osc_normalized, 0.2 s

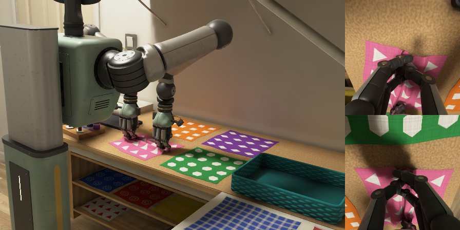R 399 -98 803, -4 0 -100, -100 -4 4, 0, tips 0 -2 143, 23 -12 141, 0 8 149, -23 -12 141. L 389 86 805, -3 0 -100, 100 3 -3, 0, tips 0 2 140, 23 12 140, 0 -7 149, -23 12 140. Base. Camera -742 -1072 1373, 74 61 -28, 64 -77 3

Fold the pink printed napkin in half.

[-0.004, 0.000, 0.044, 0.000, 0.000, 0.000, 1.00, 0.000, 0.000, 0.000, 0.000, 0.000, 0.000, 0.000, 0.000, 0.000, 0.000, 0.000, 0.000, -0.001, -0.004, 0.038, 0.000, 0.000, 0.000, 1.00, 0.000, 0.000, 0.000, 0.000, 0.000, 0.000, 0.000, 0.000, 0.000, 0.000, 0.000, 0.000, 0.000, 0.000, 0.000]
